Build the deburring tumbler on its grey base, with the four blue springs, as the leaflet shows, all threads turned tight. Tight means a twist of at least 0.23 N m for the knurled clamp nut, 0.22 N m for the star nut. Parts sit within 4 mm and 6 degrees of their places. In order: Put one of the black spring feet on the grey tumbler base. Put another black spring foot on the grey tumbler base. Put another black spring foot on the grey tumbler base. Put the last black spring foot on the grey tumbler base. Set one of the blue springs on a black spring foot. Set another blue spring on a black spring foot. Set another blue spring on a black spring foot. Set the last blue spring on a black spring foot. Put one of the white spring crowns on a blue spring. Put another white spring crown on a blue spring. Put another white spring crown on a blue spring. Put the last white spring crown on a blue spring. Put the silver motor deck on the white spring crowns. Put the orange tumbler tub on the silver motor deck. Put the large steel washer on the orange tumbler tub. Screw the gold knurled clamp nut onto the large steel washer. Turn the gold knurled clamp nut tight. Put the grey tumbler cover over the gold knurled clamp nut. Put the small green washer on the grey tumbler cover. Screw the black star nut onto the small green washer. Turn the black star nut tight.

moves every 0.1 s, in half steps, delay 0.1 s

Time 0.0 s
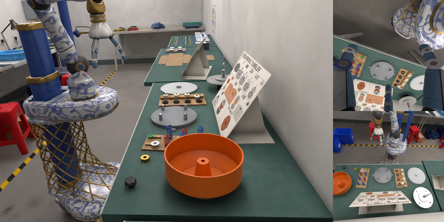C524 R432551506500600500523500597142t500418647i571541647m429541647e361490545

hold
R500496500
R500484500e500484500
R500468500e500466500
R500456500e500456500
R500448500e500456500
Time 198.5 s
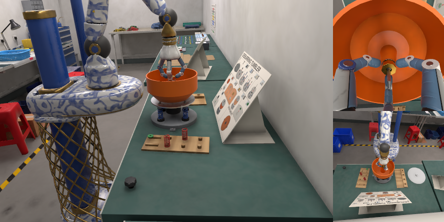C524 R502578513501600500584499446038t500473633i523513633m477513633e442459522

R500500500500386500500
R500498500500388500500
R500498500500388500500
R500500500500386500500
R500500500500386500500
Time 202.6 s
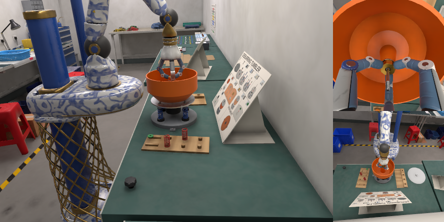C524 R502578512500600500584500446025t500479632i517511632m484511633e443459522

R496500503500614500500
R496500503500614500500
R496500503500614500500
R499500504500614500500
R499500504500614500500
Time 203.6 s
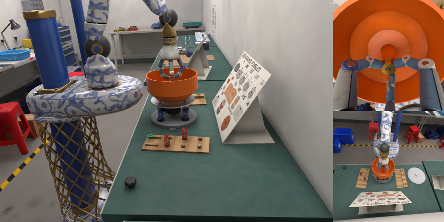C524 R502578513500600500410500457026t500478632i520508632m487515632e443459524

R502500500500542500500
R500500500500490500500i481500491m505480491
hold
Ri483502491m506479490
hold
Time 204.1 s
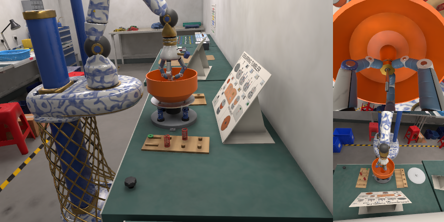C524 R502578512500600500404500471026t500478632i517506632m486516633e444459524

hold
R499500504500506500500t500513492i483500490m510477487
R499500504500514498500t500514490i481498488m512476484
R501500504t500515490
R501500504500504500500i480499488m511475485
hold
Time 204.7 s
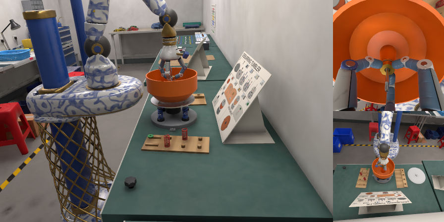C524 R501578512500600500403500476026t500478632i517507632m486516632e443459524

hold
R500500500500500500500i481500489m510474485
hold
R500500502i481501489m510473485
hold
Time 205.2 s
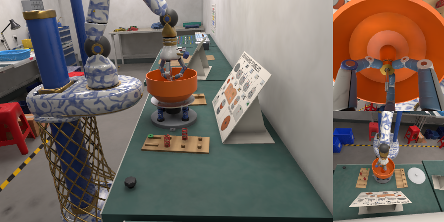C524 R501578512499600500403499475025t500478632i516508632m486516633e444459524

R500500500500500500500
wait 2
Rt500516489i481502489m510473484
Rt500515490i482500489m511475484
R500500502500506498500t500508496i492499496m508489494
R501500504500510498500t500499500i500499500m501500500
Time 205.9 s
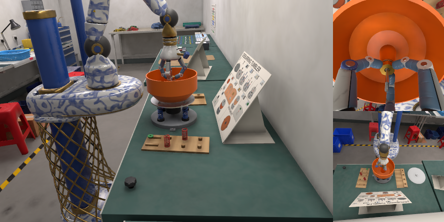C524 R501578512499600501403499474025t500477632i516508632m485516633e444459524

R501498504498510498500i501501500m499500500
R501496504t500498500i501501500m497500500
R500494502500494500500t500498500i501502500m496500500
R500492500500476500500t500496500i501502499m496501500
R500490500500458500500t500493500i507506499m492501500
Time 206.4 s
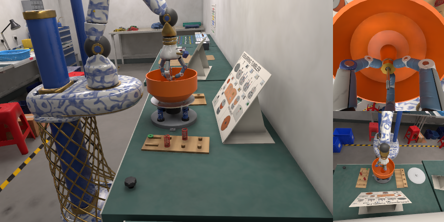C524 R502577513500600500403500477030t500475633i519509633m484517633e443459524

R500486500500444500500t500496500i508506499m493499500
R500484500500434500500i505504500m494498500
R500482500500424500500
R500482500500420500500m498499500
R500482500500418500500
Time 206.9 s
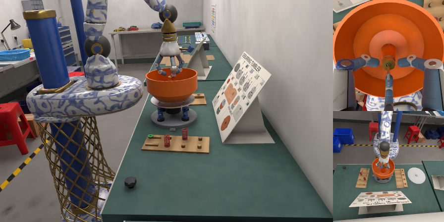C524 R502574513500600500429500429043t500470633i526515632m475516633e440459523

R500482500500418500500
R500482500500420500500
R500482500500420500500
R502482500500418500500
R502482500500418502500
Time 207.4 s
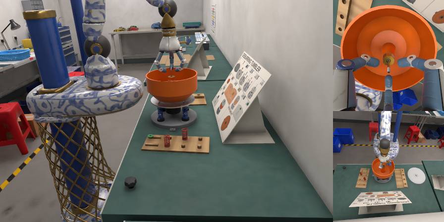C524 R502569513501600500499500400044t500470633i526515632m474515633e436458522

R500482500500418502500
R500482500500420500500
R500480500500418500500
R500480500500418500500
R500482500500418500500
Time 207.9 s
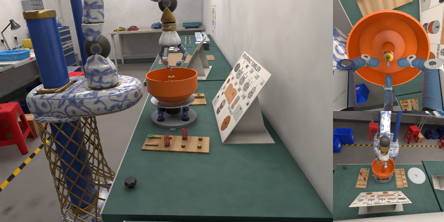C524 R502563513500600500569500428044t500470633i526515632m474515633e433457522

R500482500500420500500
R502482500500420500500
R502484500500430500500
R500488500500446502500
R500494500500466500500
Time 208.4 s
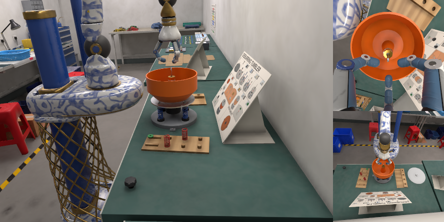C524 R502559513501600500600500493044t500470633i526515632m474515633e430457521

R500498500
hold
hold
R501500504
R502498518
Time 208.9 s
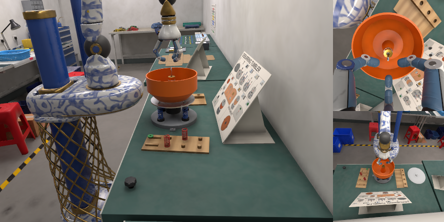C524 R502558513500600500600499509044t500470633i526515632m474515633e430457521

R503498536
R505506556
R507516572
R507526586
R507532593
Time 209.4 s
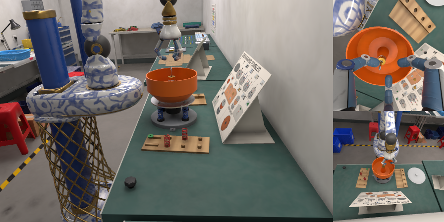C524 R503559525500600500600500508044t500470633i526515632m474515633e431457523

R507534594500498500500
R509536594
R509538594
R509538592
R509540592
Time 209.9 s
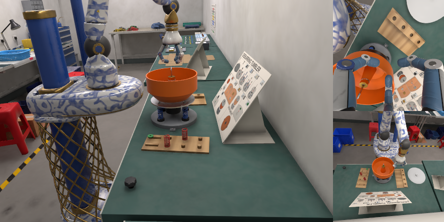C524 R505569551500600499600500509044t500470633i526515632m474515633e442459530

R509542592
R509544592
R511544592
R508546590e539532559
R508548590
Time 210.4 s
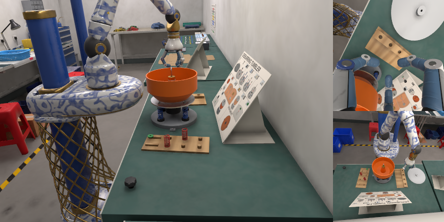C524 R508581576500600499600501509044t500470633i526515632m474515633e455466542

R508550590
R509550586
R511554585
R511556583
R509562582
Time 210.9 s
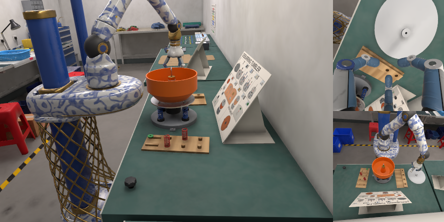C524 R510595600499600499600501509044t500470633i526515632m474515633e465478559

R507564576502498498500
R508558558
R506552540
R504540522
R504528507
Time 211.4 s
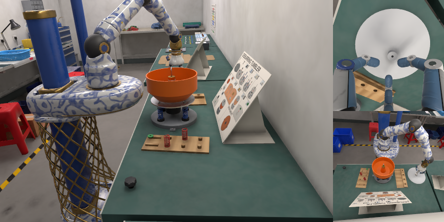C524 R511611618500600499600500509044t500470633i526515632m474515633e470493574

R502512502502500500500
hold
hold
R500500498
hold
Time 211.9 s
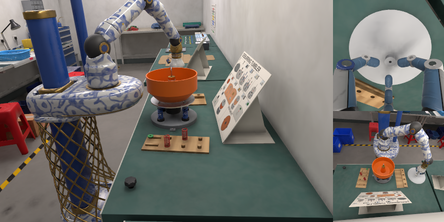C524 R512615619500600500600500510044t500470633i526515632m474515633e471496575

R502508500
R504518501
R506530501
R506538499
R504532499
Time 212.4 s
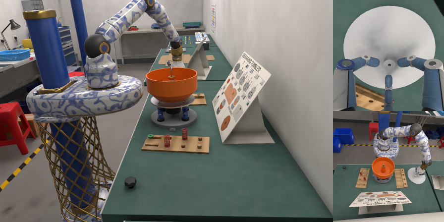C524 R512620619500600500600500509044t500470633i526515632m474515633e473499576

R502518500
R500508500
R500504500
hold
hold
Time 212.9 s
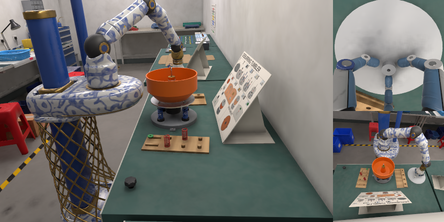C524 R513624619500600500600500509044t500470633i526515632m474515633e474502577

hold
Rt500506500i496498501m505497500
hold
Rt500505500i496498500
Rt500503500i495497500m505497500
Rt500503500i495497500m505497500
Rm505497500
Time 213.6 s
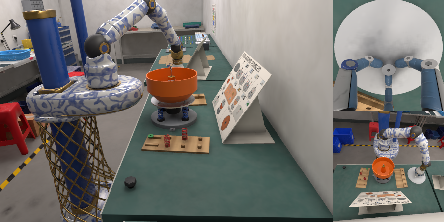C524 R513624619500600500600500509030t500477633i520512633m480512633e474502577

Rt500503500i495497500m501499499
Rt500503500i500500499
Rt500503497i493496495m508495495
Rt500507495i488493492m514492492
R500496500t500507494i487492491m515491490
R500486500t500507495i488494492m513493491
R498474498m512493492
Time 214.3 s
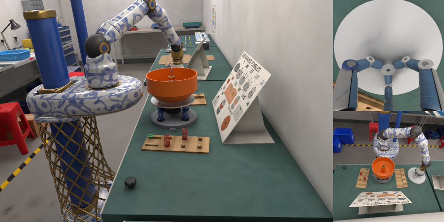C524 R513623619500600500600500509024t500479632i518509632m483510632e474502577

R500460498t500508496
R500438498i487494492m513493492
R501412494t500510494i485493490m515492490
R498398482t500511493i484492489m516491488
R495398466t500512493i483492488m517490488
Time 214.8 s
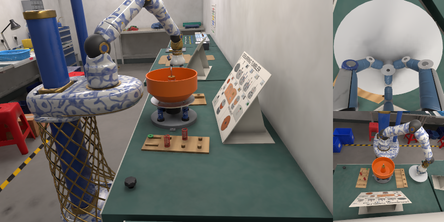C524 R513607618500600501600500510024t500479632i517509632m483510632e471493573

R495404454
R494408442
R492416430
R490424422
R491430418
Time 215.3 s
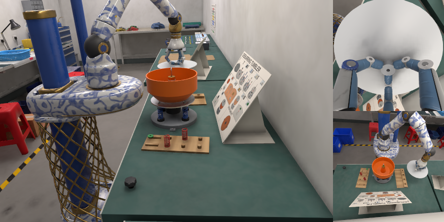C524 R511582603501600501600499510024t500479632i517509632m483509632e462475558

R492436412
R489442408498502502500
R489446404
R490450402
R490454400
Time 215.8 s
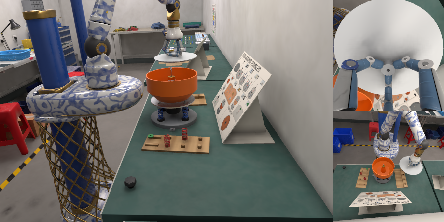C524 R508566579500600501600500509024t500479632i517509632m483509632e450463541

R490460400
R489464398
R491468396
R489472394
R489478394
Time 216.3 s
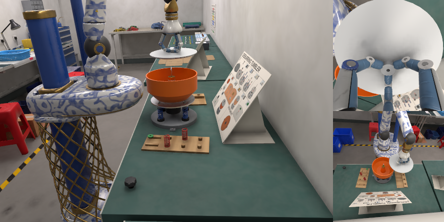C524 R505556551500600501600500509024t500479632i517509632m483509632e436458528

R489482394
R490490392
R490500392
R491510404
R493520424
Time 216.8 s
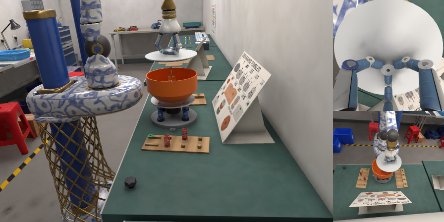C524 R502553522500600501600500509024t500479632i517509632m483509632e428457522

R496528450
R497528474
R498518490
R499508496
hold
